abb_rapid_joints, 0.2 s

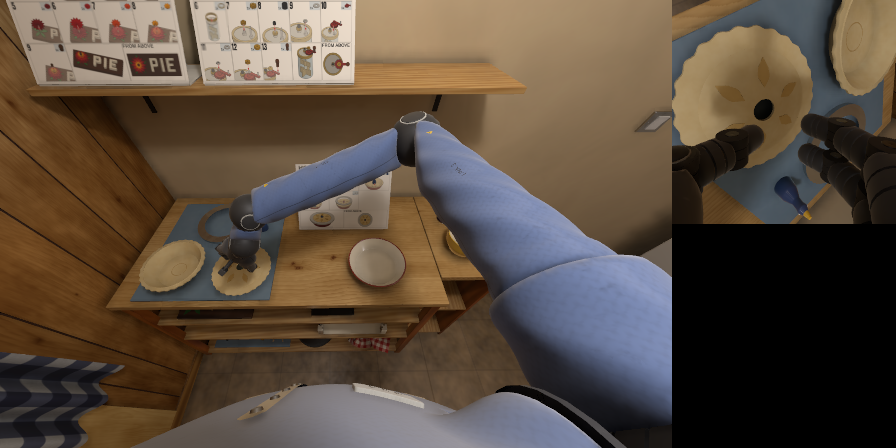R joints 85 -1 -108 109 -51 -39 128, 579 355 145, 35 46 -82, 38 73 57, 32, tips 0 -30 176, 15 25 178, -15 25 178. Torso joints 863. Base. Head 0 49. Camera 136 -1 836, 66 0 -75, 0 -100 0
MoveAbsJ [84.9,-1.3,-108.2,108.6,-50.8,-39.0,128.4], vmax, fine, tool0;
g_MoveTo 32.3;
Set_thumb [0.0,-30.1,176.3];
Set_index [15.2,24.6,177.7];
Set_middle [-15.2,24.6,177.7];
Set_torso [863.1];
Set_base [0.0,0.0,0.0];
Set_head [0.0,48.6];

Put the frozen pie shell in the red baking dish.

MoveAbsJ [81.2,-5.8,-108.8,105.2,-47.2,-44.8,129.2], vmax, fine, tool0;
g_MoveTo 17.6;
Set_thumb [0.0,-18.1,173.3];
Set_index [15.2,16.6,175.7];
Set_middle [-15.2,16.6,175.7];
Set_head [0.0,48.5];
